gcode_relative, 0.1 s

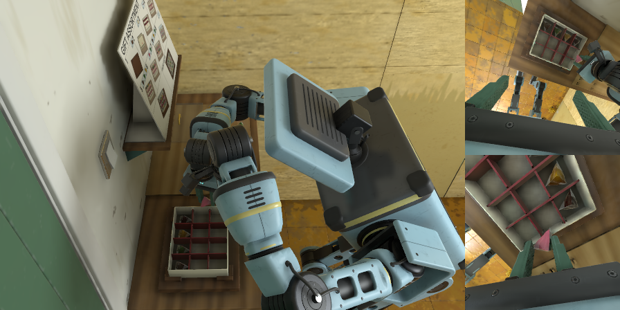R 505 -93 113, -3 1 -100, 92 -40 -3, 30. L 452 112 371, 3 -16 -99, 11 -98 16, 110. Camera 473 722 1150, -4 -69 -72, -100 7 -1

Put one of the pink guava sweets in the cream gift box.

T1 G91 G1 X4.7 Y26.7 Z0.3 A-0.1 B0.7 C3.2 S25.2
